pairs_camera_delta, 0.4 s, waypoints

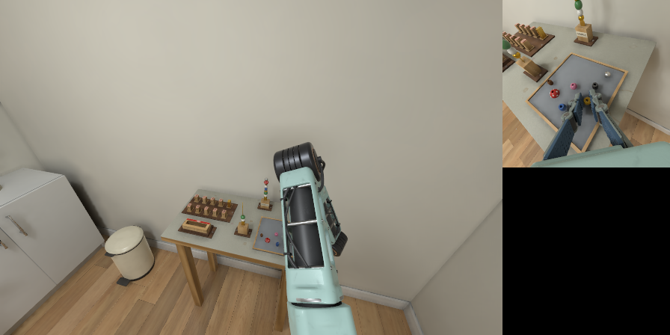R 168 320 871, -37 27 89, 86 -26 44, 17. Base. Camera 754, 0 -85 -52

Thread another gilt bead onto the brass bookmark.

position x=+0 y=-1 z=+0 rotation rx=+0.0 ry=-0.1 rz=-0.1 grip=-3 | base forward=+0 left=+0 turn_left=+0.0
